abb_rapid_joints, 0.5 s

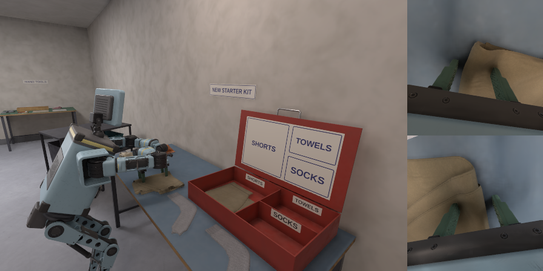R joints 118 15 -98 115 86 -90 99, 379 -30 837, 0 -11 -99, -1 99 -11, 61. L joints 114 5 -90 70 87 -81 -116, 562 -36 837, 0 -12 -99, -1 -99 12, 61. Torso joints 366. Base. Camera -88 -1421 1561, 58 77 -26, 80 -60 1
T_ROB_R: MoveAbsJ [118.3,15.5,-97.9,114.5,86.0,-89.6,98.9], vmax, fine, tool0;
T_ROB_R: g_MoveTo 60.5;
T_ROB_L: MoveAbsJ [113.9,5.3,-90.1,69.8,87.2,-81.2,-116.0], vmax, fine, tool0;
T_ROB_L: g_MoveTo 60.7;
Set_torso [365.7];
Set_base [0.0,0.0,0.0];

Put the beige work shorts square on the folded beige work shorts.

T_ROB_R: MoveAbsJ [118.1,16.2,-98.5,115.0,85.8,-89.9,98.8], vmax, fine, tool0;
T_ROB_R: g_MoveTo 43.3;
T_ROB_L: MoveAbsJ [113.5,4.5,-89.7,68.7,87.3,-80.7,-116.4], vmax, fine, tool0;
T_ROB_L: g_MoveTo 42.8;
Set_base [0.0,0.2,0.0];
